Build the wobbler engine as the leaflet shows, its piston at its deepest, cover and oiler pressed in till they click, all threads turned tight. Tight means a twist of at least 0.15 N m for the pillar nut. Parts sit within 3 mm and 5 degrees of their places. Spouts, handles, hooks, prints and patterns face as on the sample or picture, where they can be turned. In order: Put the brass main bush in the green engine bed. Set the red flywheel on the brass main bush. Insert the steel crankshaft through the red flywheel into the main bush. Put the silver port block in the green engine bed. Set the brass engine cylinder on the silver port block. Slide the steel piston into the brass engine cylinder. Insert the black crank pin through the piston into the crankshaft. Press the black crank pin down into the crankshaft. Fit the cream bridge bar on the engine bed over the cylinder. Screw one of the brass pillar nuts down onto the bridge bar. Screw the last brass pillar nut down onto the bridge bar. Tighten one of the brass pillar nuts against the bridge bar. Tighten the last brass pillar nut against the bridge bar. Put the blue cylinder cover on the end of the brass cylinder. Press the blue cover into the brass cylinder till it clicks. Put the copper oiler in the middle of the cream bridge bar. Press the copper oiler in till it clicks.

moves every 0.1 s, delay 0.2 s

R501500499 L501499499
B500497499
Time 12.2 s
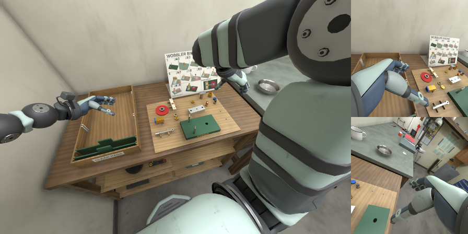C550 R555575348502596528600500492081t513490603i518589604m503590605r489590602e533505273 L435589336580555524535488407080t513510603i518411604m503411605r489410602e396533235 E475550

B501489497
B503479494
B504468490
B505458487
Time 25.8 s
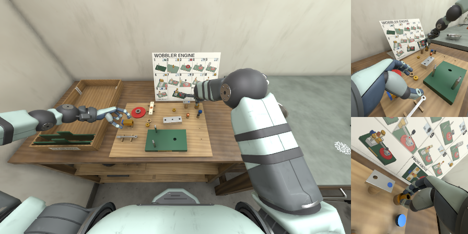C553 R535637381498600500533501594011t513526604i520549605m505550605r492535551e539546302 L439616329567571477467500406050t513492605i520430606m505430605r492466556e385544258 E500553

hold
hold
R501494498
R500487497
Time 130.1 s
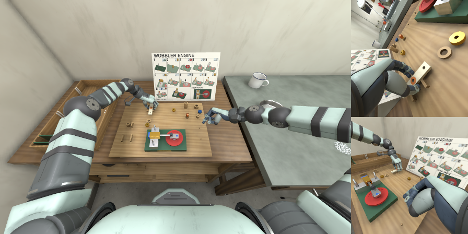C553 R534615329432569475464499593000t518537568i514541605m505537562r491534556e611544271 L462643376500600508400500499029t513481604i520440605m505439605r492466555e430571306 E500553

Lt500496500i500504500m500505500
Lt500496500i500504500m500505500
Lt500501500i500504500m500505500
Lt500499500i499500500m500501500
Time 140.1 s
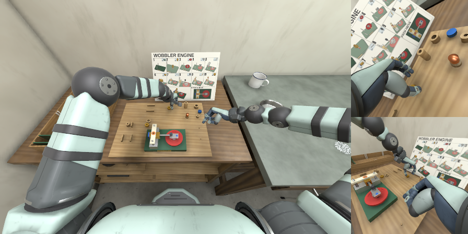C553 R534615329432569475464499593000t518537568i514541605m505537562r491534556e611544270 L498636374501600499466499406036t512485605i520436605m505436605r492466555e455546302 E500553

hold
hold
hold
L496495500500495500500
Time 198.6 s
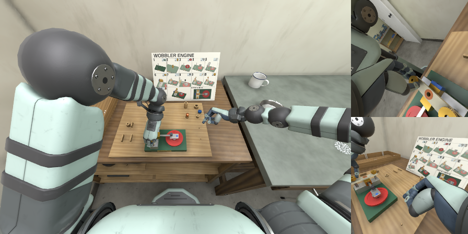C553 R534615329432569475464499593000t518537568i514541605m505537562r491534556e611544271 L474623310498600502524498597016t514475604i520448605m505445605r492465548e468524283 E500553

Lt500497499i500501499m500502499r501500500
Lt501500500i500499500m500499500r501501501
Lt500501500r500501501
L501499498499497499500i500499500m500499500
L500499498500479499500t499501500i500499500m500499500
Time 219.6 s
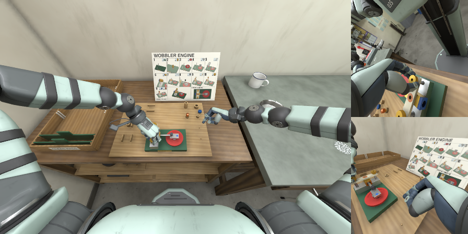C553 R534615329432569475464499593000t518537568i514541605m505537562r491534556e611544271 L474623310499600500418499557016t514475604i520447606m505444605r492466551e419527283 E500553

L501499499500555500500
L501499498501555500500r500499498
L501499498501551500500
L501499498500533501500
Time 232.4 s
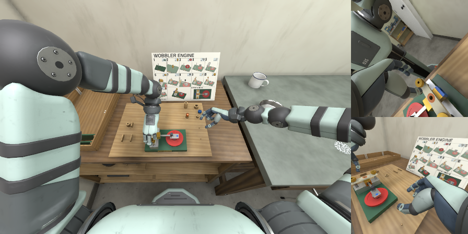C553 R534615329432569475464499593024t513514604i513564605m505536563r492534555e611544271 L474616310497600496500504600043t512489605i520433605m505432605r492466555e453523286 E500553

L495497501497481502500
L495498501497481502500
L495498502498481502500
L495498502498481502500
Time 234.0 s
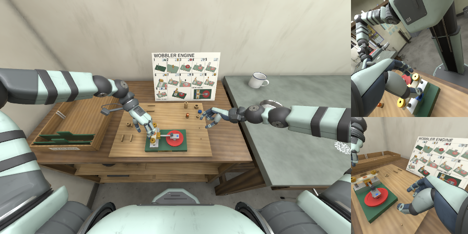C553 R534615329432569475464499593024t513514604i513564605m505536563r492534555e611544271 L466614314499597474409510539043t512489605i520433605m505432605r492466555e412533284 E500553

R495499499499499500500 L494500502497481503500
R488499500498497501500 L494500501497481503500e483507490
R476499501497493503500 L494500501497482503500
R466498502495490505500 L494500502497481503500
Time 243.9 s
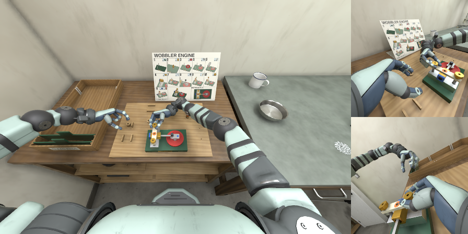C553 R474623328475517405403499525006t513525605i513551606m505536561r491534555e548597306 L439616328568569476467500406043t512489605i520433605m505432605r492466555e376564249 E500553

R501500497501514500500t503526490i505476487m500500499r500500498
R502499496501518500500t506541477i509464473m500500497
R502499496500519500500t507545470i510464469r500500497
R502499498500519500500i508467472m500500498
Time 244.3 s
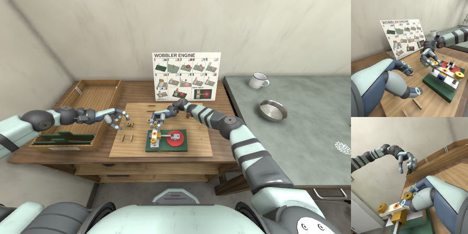C553 R473624328466517408406499535003t513525604i514545605m505537561r491534555e555594307 L439616328568569476467500406043t512489605i520433605m505432605r492466555e377564249 E500553

R503498499500520500500t505540473i507472477m500499500r500500498e531493496
R503498499500520501500i507473478m500499500r500500498
R503498499500520501500r500501498
R502499499499520500500
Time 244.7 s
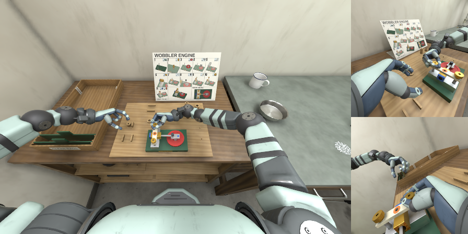C553 R472624327445517418417499556000t514529603i515538601m505541555r491534552e570589307 L439616328568569476467500406043t512489605i520433605m505432605r492466555e377564250 E500553

R502499499499520500500t506541473m500498500r500501498
R502499499500520500500
R502499499500520500500
R502499499499514500500m500498500r500501498
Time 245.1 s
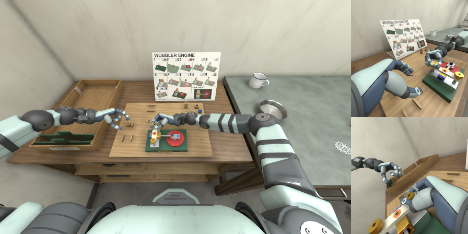C553 R472623328425516436435499576000t514528603i515539601m505542556r491535550e579588305 L439616328568569476467500406043t512489605i520433605m505432605r492466555e377564249 E500553

hold
hold
Rt505535480i506476483m500499500
R502499498t501515495i502490495
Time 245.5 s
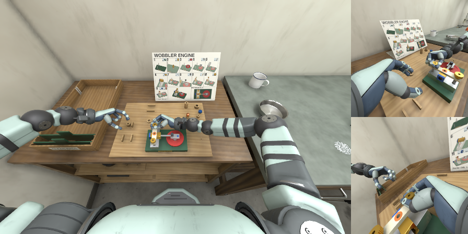C553 R471623329413517454453499588001t514528603i515539602m505543557r491536547e582588303 L439616328568569476467500406043t512489605i520433605m505432605r492466555e377564250 E500553

R503499499t500499500i500499500m500500501r500500501
R503499499i500499500
R505499500i500499499
R506498501500501501500t500501500
R507498502t500499500i500502499m500499500
R509498503500500500500t500494500i499508500m500497501r500499502
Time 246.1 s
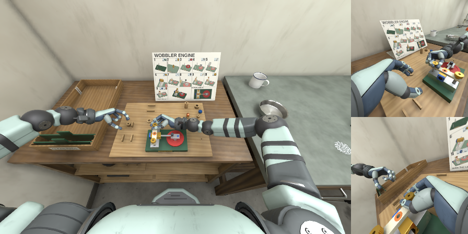C553 R472623329413516454453499588006t513525603i514543604m505544558r491536548e583588303 L439616328568569476467500406043t512489605i520433605m505432605r492466555e377564250 E500553

R509495503500496500500t500489501i499516501m500496503r500498505
R507492503500491500500t500486501i500520501m500497502r500498506
R503485503500488500500t500492501i500519500m500496503
R500478502500487500500t499498500i499507500r500500503
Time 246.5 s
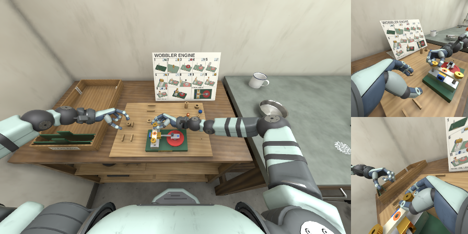C553 R474622330414516452451499587015t513520604i513553604m505541560r491535550e584587303 L439616328568569476467500406043t512489605i520433605m505432605r492466555e377564250 E500553

R500475501501487500500t499502500i499499500
R500477500501488500500i500495501
R501486499500493500500i500497501
Rt500501500
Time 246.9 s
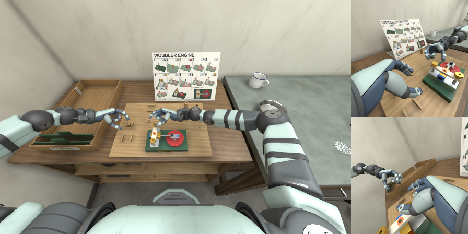C553 R475616331423516439438499578029t513512604i513569605m505538562r491534555e581582305 L439616328568569476467500406043t512489605i520433605m505432605r492466555e376564250 E500553

hold
hold
hold
hold
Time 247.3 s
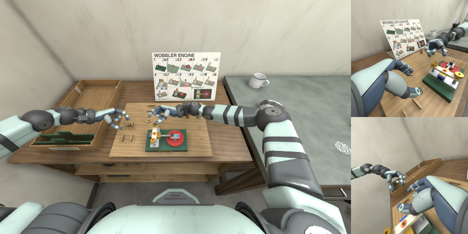C553 R475611331428516432431499573025t512514604i513565606m505537562r491534555e580580305 L439616328568569476467500406043t512489605i520433605m505432605r492466555e376564250 E500553

R500500499
R499500500
hold
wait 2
B497502500
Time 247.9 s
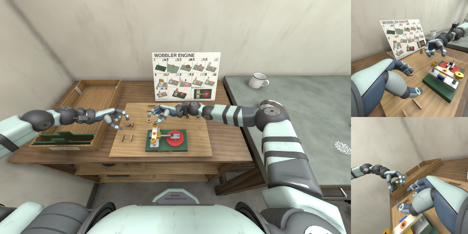C553 R474611331428516433431499573025t512514604i513565606m505537562r491534555e579580306 L439616328568569476467500406043t512489605i520433605m505432605r492466555e376564250 E500553

B487509500
B474519500
B463527500
B458530501
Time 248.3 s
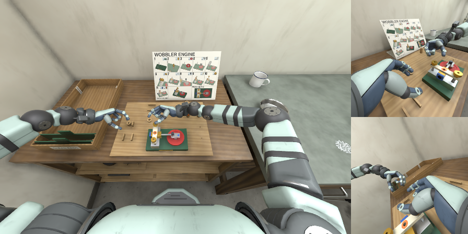C553 R474612330428515432431499573025t512514604i513565606m505537562r491534555e579580305 L438616327568570476467499406043t512489605i520433605m505432605r492466555e376564249 E500553

B459529501
B468523500
B481514500
hold
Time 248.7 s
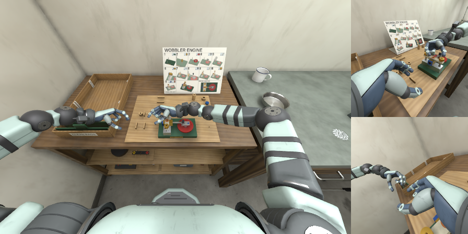C553 R475611331428517433431499573025t512514604i513565606m505537562r491534555e582580309 L439616328568569477467501406043t512489605i520433605m505432605r492466555e379564253 E500553

hold
hold
hold
hold
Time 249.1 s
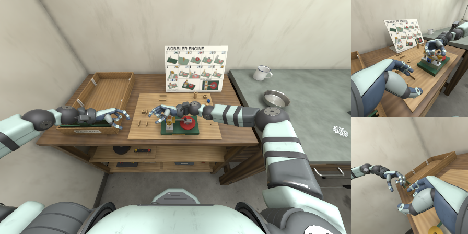C553 R475611331428516433432499573025t512514604i513565606m505537562r491534555e579581305 L439616328568570476467500406043t512489605i520433605m505432605r492466555e376563250 E500553

hold
hold
hold
R505496500500505500500
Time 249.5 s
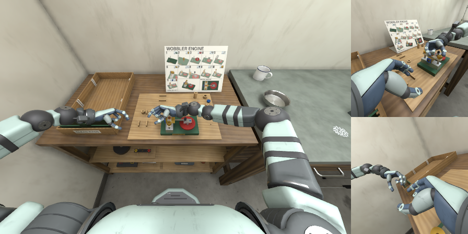C553 R474611331428516432431499573025t512514604i513565606m505537562r491534555e580580306 L439616328568569477467500406043t512489605i520433605m505432605r492466555e377564250 E500553

R507491498500510500500
R512492498500515500500
R516497498500518500500
R519501499500519501500
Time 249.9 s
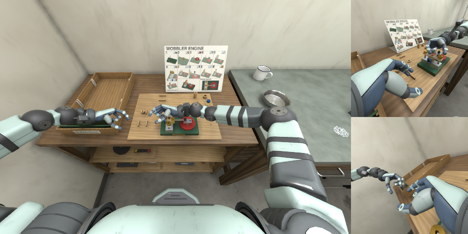C553 R475610331423516438437499578025t512514604i513565606m505537562r491534555e583579304 L439616328568569476467500406043t512489605i520433605m505432605r492466555e376564249 E500553

R520502501501520501500
R519504501500519500500
R519505499500519500500
R518506499500519500500
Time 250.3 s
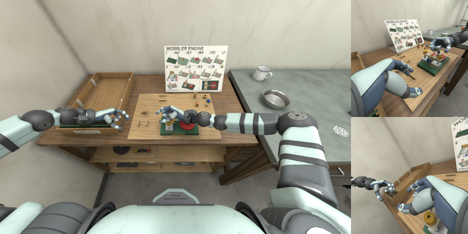C553 R483610332408515465464498593025t512514604i513565606m505537562r491534555e593578299 L439616328568569476467500406043t512489605i520433605m505432605r492466555e376564250 E500553

R518508499500519500500
R516509499500520501500
R513511499500519501500
R507511499500512500500
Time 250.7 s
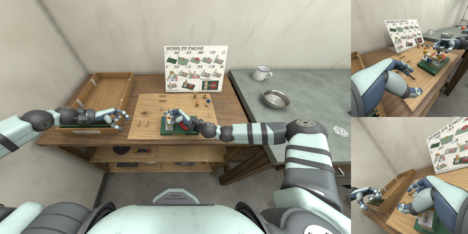C553 R490613334401515493492499600025t512514604i513565606m505537562r491534555e600582294 L439616328568569476467500406043t512489605i520433605m505432605r492466555e376564250 E500553

R502510499500505500500
R500506499
hold
hold
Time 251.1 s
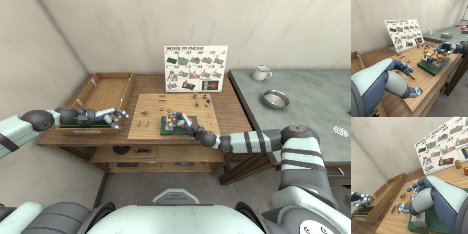C553 R493617334401515508508499600025t512514604i513565606m505537562r491534555e600588293 L439616328568569476467500406043t512489605i520433605m505432605r492466555e376564250 E500553

hold
R502503496501499500500t500502500i500497500
R503507494501499499500t501509499i501490499m501499499r500500499
R503509495t500503500i500496500m501499500r500499500e501508497
R501509497t500499500i500502500r500500501
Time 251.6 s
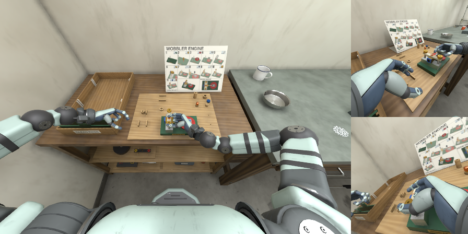C553 R493619333401515507507499600023t512515604i513564606m505537562r491534555e600589293 L439616328568569476467500406043t512489605i520433605m505432605r492466555e376564250 E500553

R500508499
R498505500t500499500i500501500
R496503499
R495501499t500501500
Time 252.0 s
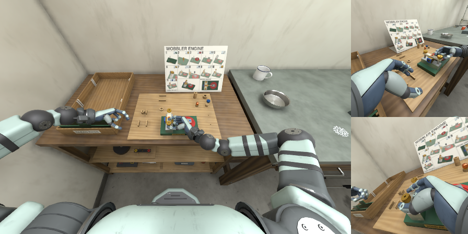C553 R493622333401515507507499600021t513516604i513563606m506536562r491534556e599592293 L439616328568569476467500406043t512489605i520433605m505432605r492466555e376564250 E500553

R495500500t500504500i500495500
R496500500t500505500i500495500
R498500499i500495500
R499500498t500504500i500494500
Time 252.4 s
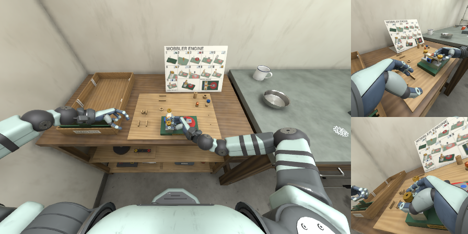C553 R491623333401515507507498600017t513519604i513559606m506536562r491534556e597593294 L439616328568569476467500406043t512489605i520433605m505432605r492466555e376564250 E500553

R499500498t500503500i500495500
Rt500503500i500494500
Rt500504500i500494500
Ri501494500
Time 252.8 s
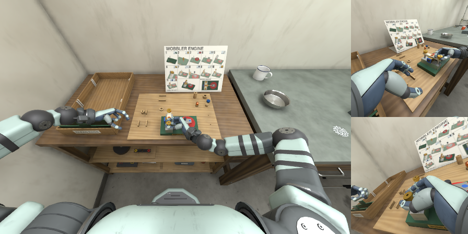C553 R490623333401515507507498600009t513523604i513553606m506536562r491534556e596594294 L439616328568570476467500406043t512489605i520433605m505432605r492466555e376564250 E500553

Rt500502500i501494500
R498500498500501500500t501517494i503481492m499500500r500500499
R498499498501507500500t504533483i507466478m500500498r500500497
R498499498501514500500t507544470i511459464m500500497
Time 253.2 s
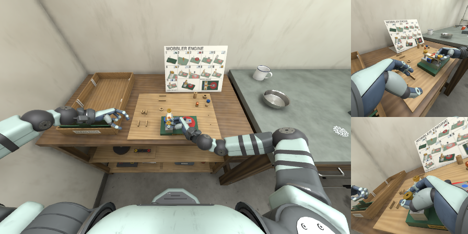C553 R490623333401516507507498600006t513525605i513550607m506536562r491534556e596594294 L439616328568570476467500406043t512489605i520433605m505432605r492466555e376564250 E500553

R498499498500518501500t507542471i510463468m500500498
R500498497500518501500t506541472i509467473m500501498r500500498
R500497497501518501500t505539474i508469475r500500498e471538498
R500497498501519501500m500499500r500500498e466545492
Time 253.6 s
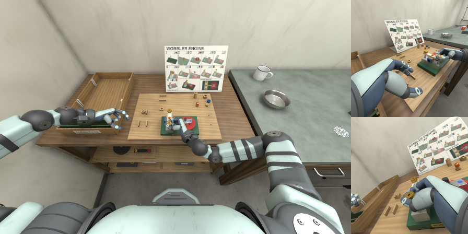C553 R489624334405516527527498596000t515530603i515540602m505539555r491534553e592601295 L439616328568569476467500406043t512489605i520433605m505432605r492466555e377564249 E500553

R500497498500519501500e461551483
R500497497500519501500m500498500r500500498e458561466
R500498497500519501500e454568446
R502499498500518500500e452558440
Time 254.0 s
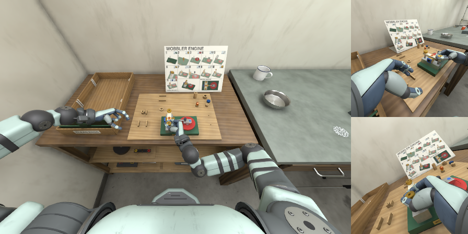C553 R489624335415515550550498586000t514530603i515541602m505540553r491534551e579619291 L439616328568570476467500406043t512489605i520433605m505432605r492466555e376564249 E500553

R503500498500512500500t505539473r500501498e467532460
hold
L502499499
hold
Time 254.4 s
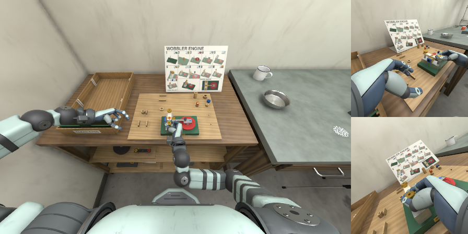C553 R490624336426515566566498575000t514530602i515540602m505540553r491535549e563641271 L439616328568569476467500406043t512489605i520433605m505432605r492466555e377564250 E500553

Rt504531482i506475483m500499500r500501499
Rt501512496i502491496r500501500
R503500497t500500499i500500501m500500501r500500501e498504493
Rt500500499r500499501e498505489
R504499496t500501500i499499499
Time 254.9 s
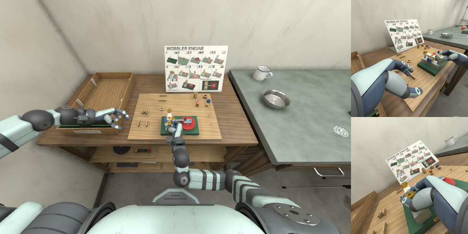C553 R490624336426515566566498575000t515529603i515541602m505540553r491536547e562641270 L439616328568569476467500406043t512489605i520433605m505432605r492466555e377564250 E500553

Rt500501500i500498498e499503492
R504499496t500499500i500501498
R504499496t499494500i499509500m500498503r500499502e499504491
R504499497500498500500t498490501i498515501m500497505r500499504e505502495
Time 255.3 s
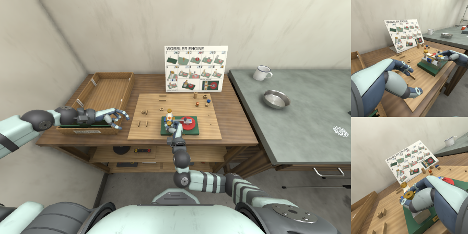C553 R491624335426515566566498575004t515526603i515545604m505540554r491535548e562643266 L439616328568569476467500406043t512489605i520433605m505432605r492466555e377564250 E500553

R503498498500488500500t498490501i498516501m500498504r500499505e536489511
R502498501501477501500t499496501i499509501m500498504r500500504
R502499502500471501500i500502501m500499504r500500503
R503500501499469500500
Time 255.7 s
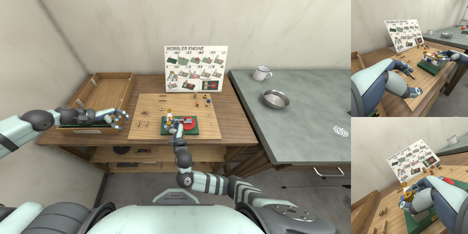C553 R491623334424515563564498577015t513520604i513556604m505538557r491534551e568642267 L439616328568569476467500406043t512489605i520433605m505432605r492466555e377564250 E500553

R502500499499469499500t500501500
R501502499499471499500t500503500r500500501e536457512
R501502499498482500500t500505500i500497500
R501501499499493500500i500496500
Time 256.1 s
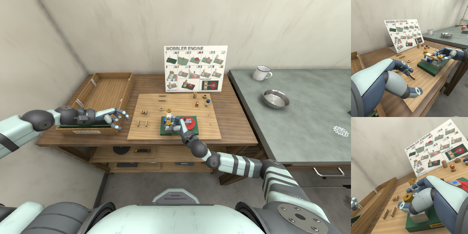C553 R490622334405515528528497596019t513517604i513561605m505536561r491534555e596621277 L439616328568570476467500406043t512489605i520433605m505432605r492466555e376564250 E500553

R500499499t500504500i500496500
Rt500504500i500496500
R500499499i500496500
R499499499t500503500i500496500
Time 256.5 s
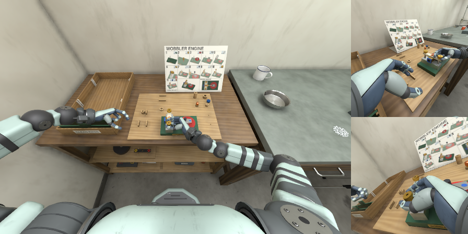C553 R490623333401515507507498600013t513522604i513558605m505536562r491534556e600615278 L439616328568569476467500406043t512489605i520433605m505432605r492466555e376564250 E500553

Rt500504500i500495500
Rt500499500i500495500
Ri500495500m500500501
R500499499500501500500i500495500
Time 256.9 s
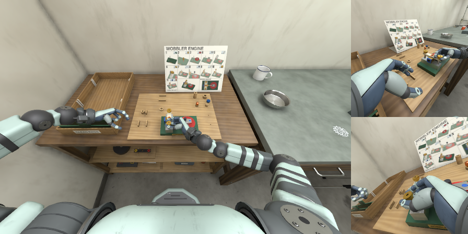C553 R490623333401516507507498600008t513525605i513553605m505536561r491534556e600616279 L439616328568570476467500406043t512489605i520433605m505432605r492466555e376564250 E500553

R499499499500507500500i501495500
R498500499500514500500t500509498i501491497
R498500498501517500500t503528489i505475487m500500499r500500498
R497499498501518500500t506542476i509465473m500500497
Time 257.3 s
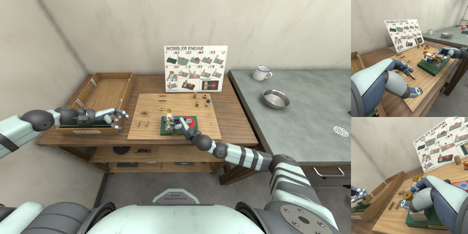C553 R490623333402516512511498599007t513523605i513548606m505536562r491534556e599617278 L439616328568570476467500406043t512489605i520433605m505432605r492466555e376564250 E500553

R497499498500518500500t507544470i510464469r500500497e465534490
R499499498500518501500t506543471i508467472m500500498
R501498498501519501500i508470475m500500499r500500498
R501498498501519500500t505539474r500500498
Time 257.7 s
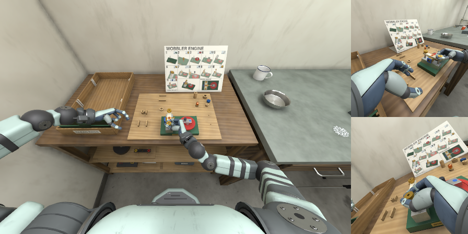C553 R489623334408516536536498593000t514529603i515540602m505538556r491534553e589628275 L439616328568569476467500406043t512489605i520433605m505432605r492466555e376564250 E500553

R501498498500519500500t505539473i507470476r500500498e445526479
R502499498500518500500e446523474
R502499498500512500500m500498500r500501498
hold
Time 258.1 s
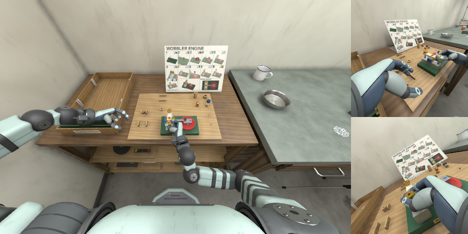C553 R490624335420515558559498581000t515530603i515540601m505540554r491534551e569641268 L439616328568569476467500406043t512489605i520433605m505432605r492466555e377564250 E500553

hold
Rr500501498
Rt503532482i505476484m500499500
Rt501512496i502491496r500499500e496502495
